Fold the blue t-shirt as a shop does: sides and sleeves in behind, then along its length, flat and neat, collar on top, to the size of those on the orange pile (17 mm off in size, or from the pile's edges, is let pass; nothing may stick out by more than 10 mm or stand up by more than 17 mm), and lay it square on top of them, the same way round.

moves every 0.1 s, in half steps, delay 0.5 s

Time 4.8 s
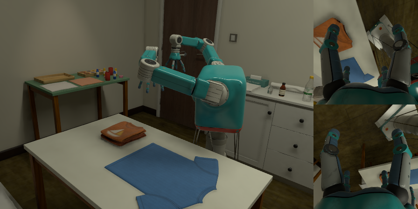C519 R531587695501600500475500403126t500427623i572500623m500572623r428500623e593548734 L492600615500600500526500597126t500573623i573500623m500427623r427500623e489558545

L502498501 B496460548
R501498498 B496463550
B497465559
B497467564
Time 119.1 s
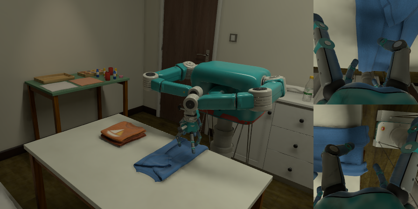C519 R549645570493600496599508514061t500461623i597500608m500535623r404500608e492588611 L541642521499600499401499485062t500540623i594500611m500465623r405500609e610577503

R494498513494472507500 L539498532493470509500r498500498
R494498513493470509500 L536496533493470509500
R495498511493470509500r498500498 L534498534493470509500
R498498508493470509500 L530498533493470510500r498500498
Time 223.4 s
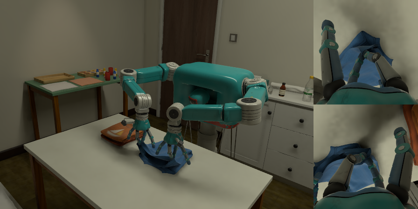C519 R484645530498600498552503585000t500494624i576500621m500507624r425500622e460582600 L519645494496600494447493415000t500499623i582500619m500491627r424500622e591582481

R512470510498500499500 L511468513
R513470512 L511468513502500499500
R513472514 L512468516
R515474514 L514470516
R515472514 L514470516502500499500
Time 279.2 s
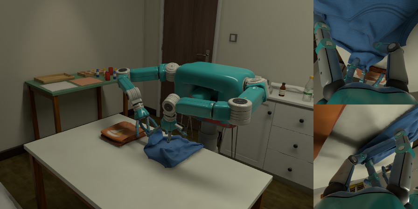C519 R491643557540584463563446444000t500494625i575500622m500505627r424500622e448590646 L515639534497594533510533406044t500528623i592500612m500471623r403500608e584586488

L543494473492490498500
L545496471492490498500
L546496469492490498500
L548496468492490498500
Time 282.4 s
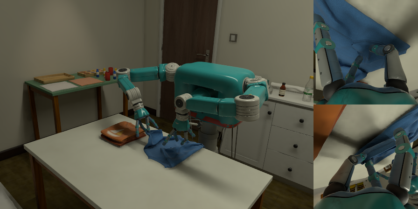C519 R491643557540584463563446444000t500494625i575500622m500505627r424500622e448590646 L530644531497600505555505417025t500519622i593500611m500481622r405500609e589580484

L498518508t500496499i502500499m500506498r501500500e497526512
L496518505t500505503m500494504r497500497
L497518503t500504502i503500497m500494503r497500497
L499518504i503500497r497500497
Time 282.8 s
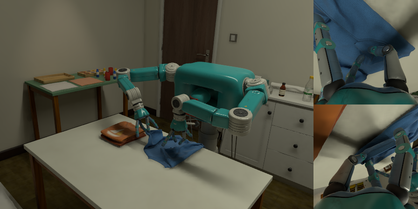C519 R491643557540584463563446444000t500494625i575500622m500505627r424500622e448590646 L528646534499600501562502421015t500515621i593500612m500486620r404500609e586600489

L500520506r497500497
L499520504
L499518502
L501514502
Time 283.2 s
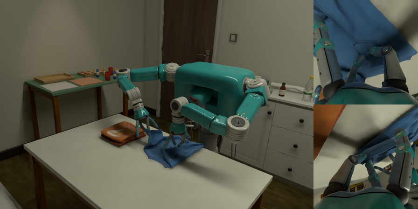C519 R491643557540584463563446444000t500494625i575500622m500505627r424500622e448590646 L528650535500600500565500424012t500514621i593500611m500488620r409500613e586608492

hold
hold
hold
hold
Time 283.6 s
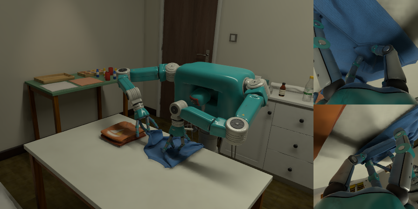C519 R491643557540584463563446444000t500494625i575500622m500505627r424500622e448590646 L527655536499600500565500424023t500518623i596500609m500482623r409500613e586610493

Lm500499501
hold
L502500501
hold
hold
L500500500
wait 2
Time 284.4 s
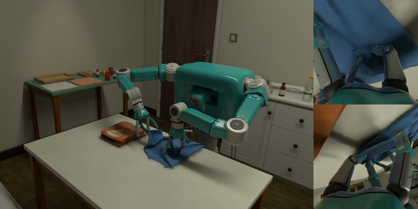C519 R491643557540584463563446444000t500494625i575500622m500505627r424500622e448590646 L527657536499600500565500424023t500518623i596500609m500482623r409500613e586611494

L502500501
hold
hold
hold
hold
hold
Lm500498501
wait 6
Lt500500501
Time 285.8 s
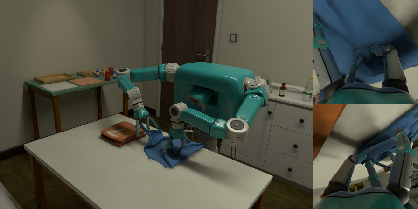C519 R491643557540584463563446444000t500494625i575500622m500505628r424500622e448590646 L527657536499600500565500424023t500518623i596500609m500482623r409500613e586611494

hold
hold
hold
Lt500501500
hold
hold
Lt500501500
hold
hold
Lt500501500
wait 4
Lm500498501
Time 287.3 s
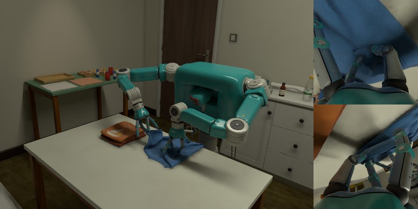C519 R491643557540584463563446444000t500494625i575500622m500505628r424500622e448590646 L527657536499600500565500424023t500518623i596500609m500482623r409500613e586611494

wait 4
Lt500499500
Lt500499500
hold
hold
Lt500501500
L499500502t500509500m500490501
L499500504502502501500t500520500m500479500
L498500506504504501500t500526499m500471499
L498500506t500524498m500471498
L496500505t500517498
L496500505t500508499m500499500r495500496
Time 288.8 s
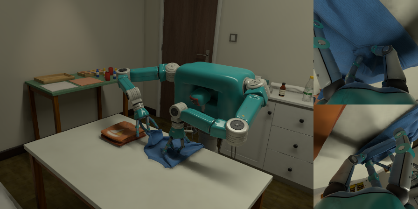C519 R491643557540584463563446444000t500494625i575500622m500505628r424500622e448590646 L527657536499600500565500424022t500518623i596500609m500482623r409500613e586611494

L496498505t500491501i498500502m500516500r496500497
L496498505t500481500i496500504m500526498r499500499
L496500507t500479498i495500504m500526495r504500503
L496502507t500484497i495500504m500519495r506500504
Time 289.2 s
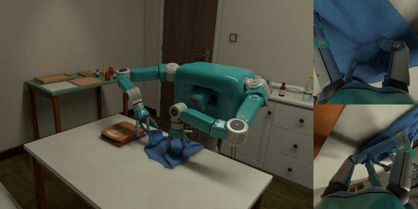C519 R491643557540584463563446444000t500494625i575500622m500505628r424500622e448590646 L527658536499600502563502423069t500541622i596500609m500459623r409500613e586612494

L496502507t500491499i495500504m500509499r505500504
L498500506t500496501i495500504m500501502r506500504
L498498506t500499502i494500504m500497503r506500504
L496500507
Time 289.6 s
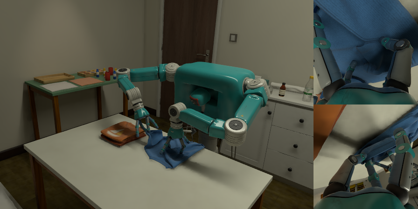C519 R491643557540584463563446444000t500494625i575500622m500505628r424500622e448590646 L526658537499600502563502423063t500540622i595500610m500464622r406500611e585612495

Li499500501m500497502
L498502506t500500501i499500500r500500499
Lt500501501i502500499m500497501r497500498
L499500504i504500497m500498501r494500496
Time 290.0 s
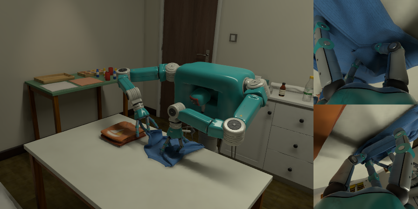C519 R491643557540584463563446444000t500494625i575500622m500505628r424500622e448590646 L525658538499600501563502423031t500525620i589500614m500481619r412500615e584612496

Li505500496r493500496
Li506500495m500498501r494500496
Lt500500501r496500497
Li507500495r496500497
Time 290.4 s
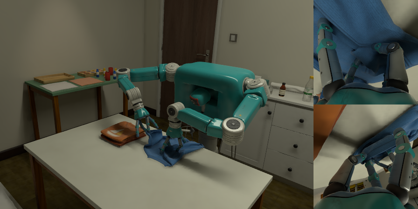C519 R491643557540584463563446444000t500494625i575500622m500505628r424500622e448590646 L524658539499600501563501423035t500525621i586500617m500478622r417500618e583612496

L502502501
hold
Li503500498r497500497
Li501500499
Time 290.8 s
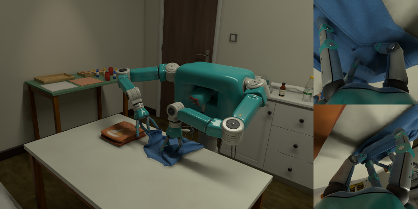C519 R491643557540584463563446444000t500494625i575500622m500505628r424500622e448590646 L524658540499600501563501423037t500526622i588500616m500476623r409500613e583612497

hold
Li501500499
Li502500498
L500496500t500498500m500503499
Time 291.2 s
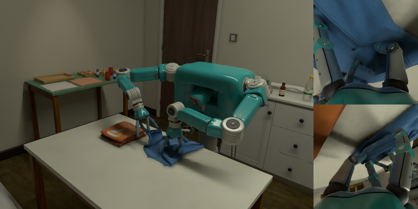C519 R491643557540584463563446444000t500494625i575500622m500505628r424500622e448590646 L524658540499600501563501423037t500526622i593500611m500475623r407500612e583612496

L502488501502502501500t500494498i501500499m500509496r497500498
L501482502501504502500t500489496i499500501m500516493r500500499
L501476502501504502500t500488495i496500503m500517492r503500502
L500474500501504502500t500491497i495500504m500513495r505500504
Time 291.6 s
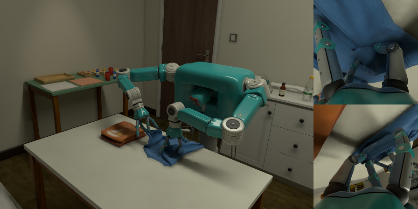C519 R491643557540584463563446444000t500494625i575500622m500505628r424500622e448590646 L524658539499600501563501423037t500526622i593500612m500475623r409500613e583612496

L501476498t500494498i495500504r506500504
L501478498502504501500t500497500i495500503m500503501
L502478499502508501500t500500502i497500502m500499503r505500504
L505478497502512501500t500502503i498500501m500496504r506500503
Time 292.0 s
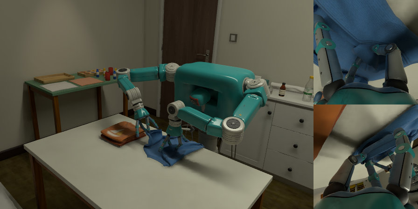C519 R491643557540584463563446444000t500494625i575500622m500505628r424500622e448590646 L524655540498600502562503421020t500518620i591500613m500485618r409500613e583611496

L508480492502516501500t500502503i497500502m500496504r506500503
L512480487501518502500t500504503i503500498m500490505r497500498
L517480482503520503500t500508502i512500491m500487504r486500490
L519482483502518501500r487500491
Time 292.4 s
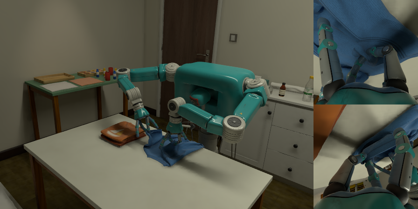C519 R491643557540584463563446444000t500494625i575500622m500505628r424500622e448590646 L524651539498600503559504419003t500511618i585500617m500494616r415500617e583609495

L513490489t500506501r489500492
L505496497500502500500
hold
hold
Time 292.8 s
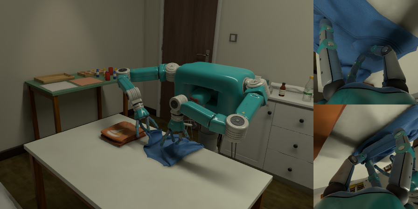C519 R491643557540584463563446444000t500494625i575500622m500505628r424500622e448590646 L526647537497600505548506413013t500514622i585500617m500488621r417500618e585607492

R509488498505498505500 L516490488500506500500
R514478494509498511500 L532484474502512501500
R519476491513498514500 L538482469502514501500
R521480491513498514500 L535484470502514501500
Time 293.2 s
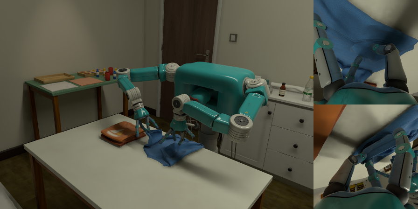C519 R491643557540584463563446444000t500494625i575500622m500505628r424500622e448590646 L528645535497600506543507410029t500521623i596500609m500479623r404500609e588605490

R522482489511496513500 L533484472502514501500
R522484487511496513500 L535484472502514501500
R525486486513498514500 L534486474502514501500
R524490488513498514500 L532488476500514500500
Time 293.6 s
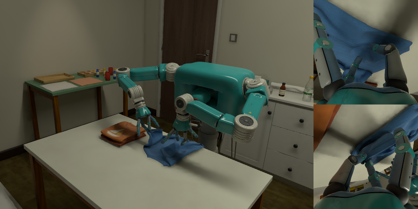C519 R492641556537587467565450443000t500494625i575500622m500505628r424500622e448588643 L531644532497600507539507408030t500522623i596500609m500479623r404500609e591605487

R525494486512496516500 L531490478500514500500
R527496485512496516500 L529492479502514501500
R530498481512496516500 L528494481502512501500
R533500478510496515500 L530496481501510498500
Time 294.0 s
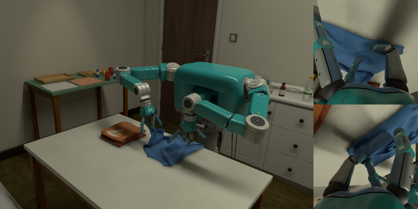C519 R497638554527593477572464440000t500494625i575500622m500505627r424500622e449584633 L540640524497600509527509404030t500522623i596500609m500479623r404500609e600603483

R536502477510494515500 L530498481501508498500
R536504477512494518500e537484434 L530498483500506500500
R536506477512496518500e544484431 L530498483500504500500
R536506477512496516500 L530498483500504500500
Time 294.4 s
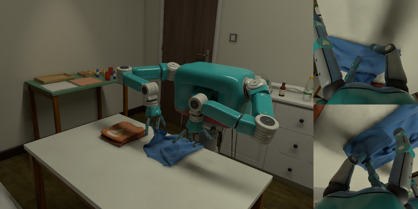C519 R502637551516598487577479439000t500494625i575500622m500505627r424500622e452581620 L546639519498599510517510402030t500522623i596500609m500479623r404500609e608601480

R533506478512496516500 L530498483500504500500
R528506481510496515500 L527498485500504500500
R525508484507496512500 L524500488500504500500
R521510485506496510500 L520498489500504500500
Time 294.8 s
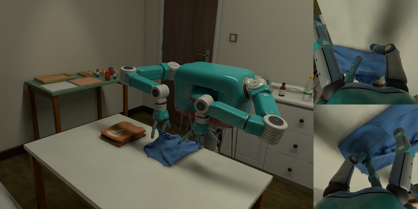C519 R510638546504600496581494441000t500494625i575500622m500505627r424500622e459579605 L552639515499599510512510401030t500522623i596500609m500479623r404500609e616600478

R518512486504496509500 L515498492500504500500
R518512488504498507500 L510498494500504500500
R515514490504498507500 L507498498
R515514492504498507500 L504498499
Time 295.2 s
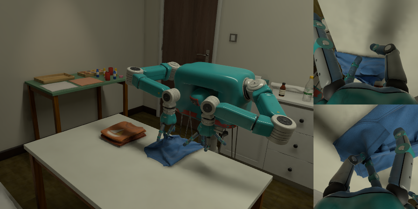C519 R516640541493600505583508444000t500494625i575500622m500505627r424500622e469577593 L558639511499599510508510401030t500522623i596500609m500479623r404500609e623599477

R515514492504498507500 L504498499
R513514491502498507500 L504496499
R510512493503498505500
R510512493
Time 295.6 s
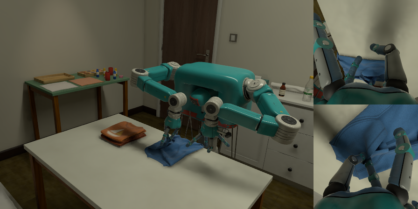C519 R520644538487599509583516446000t500494625i575500622m500505627r424500622e476578586 L561639509499599510506510401030t500522623i596500609m500479623r404500609e627599476

R512512495501500502500 L502498501
R510514494501500504500 L502498499
R508514494501500504500
R507512496501500502500
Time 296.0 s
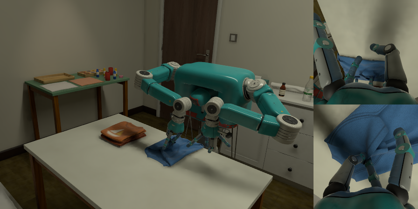C519 R523647536482598511583521448000t500494625i575500622m500505627r424500622e482580582 L562639509499599510506510401030t500522623i596500609m500479623r404500609e628598476

R504506499
hold
hold
hold
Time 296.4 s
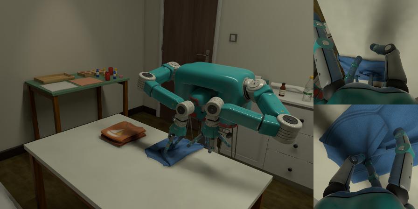C519 R525651535479597513582525449000t500494625i575500622m500505627r424500622e486582579 L562639508499599510506510401030t500522623i596500609m500479623r404500609e629598476

hold
hold
hold
hold
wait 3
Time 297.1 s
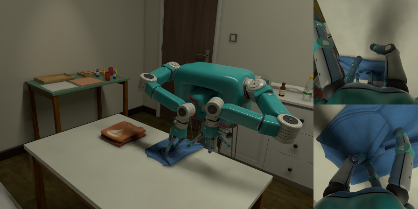C519 R525652534478597513582525449000t500494625i575500622m500505627r424500622e488583578 L562639508500599510506510401030t500522623i596500609m500479623r404500609e629598476

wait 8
R504498499502500501500
R507500498
R507500496
R507502496
R507502496499502502500
hold
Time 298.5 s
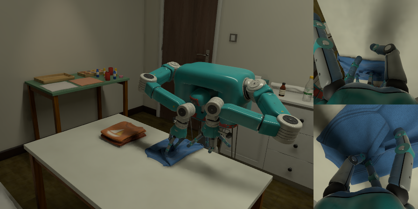C519 R525652534478597513582525449000t500494625i575500622m500505627r424500622e488583578 L562639508499599510506510401030t500522623i596500609m500479623r404500609e629598476

R504498499
hold
hold
hold
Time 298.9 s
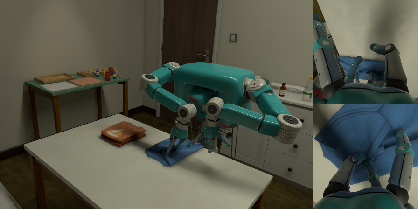C519 R526653533478597514582526449000t500494625i575500622m500505627r424500622e489584577 L562639508500599510506510401030t500522623i596500609m500479623r404500609e629598476

hold
hold
hold
hold
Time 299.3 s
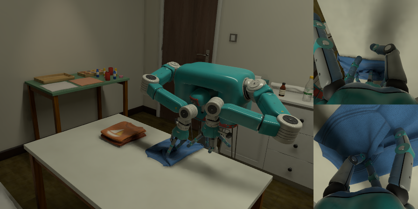C519 R527653533478596514582527449000t500494625i575500622m500505627r424500622e491584577 L562639508499599510506510401030t500522623i596500609m500479623r404500609e629598476

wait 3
Rt500513492i501500500m500479489r499500500
R502498501500498500500t500505495i507500497m500490494r492500496
Rt500493498i516500491m500506498r486500492
R502498499t500487499i515500491m500513496r484500490
R502496499498500499500t500486499i511500493m500516495r487500491
R505496497t500491499i509500493m500513497r491500493
R507496496499498498500t500497500m500507500
R510496494m500502501
R512496493499498498500t500501501
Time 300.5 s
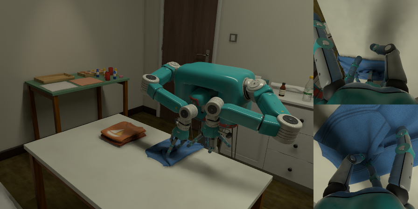C519 R528653533478596514582526449000t500493624i581500619m500506627r418500619e491584577 L562639508499599510506510401030t500522623i596500609m500479623r404500609e629598476

R515496492t500501500
R515496492498498499500
R515494490498496499500
R513494491499496498500
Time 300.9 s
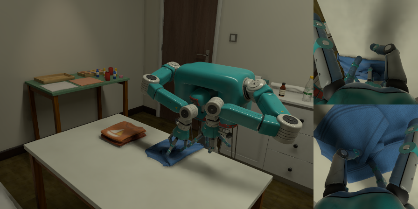C519 R528653532478597513583525450025t500480623i594500610m500519622r405500610e491584577 L562639508500599510506510401030t500522623i596500609m500479623r404500609e629598476

R512494493499496498500
R510488494497490495500e500490500
R505480495496484493500
R502474499496482491500
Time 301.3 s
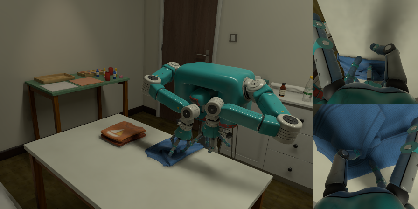C519 R531653530480597512584524451024t500481623i596500609m500519623r404500609e493585576 L562639508500599510506510401030t500522623i596500609m500479623r404500609e629598476

R502470499496480491500
R501470496496480491500
R501472498496480491500
R498476501498478491500
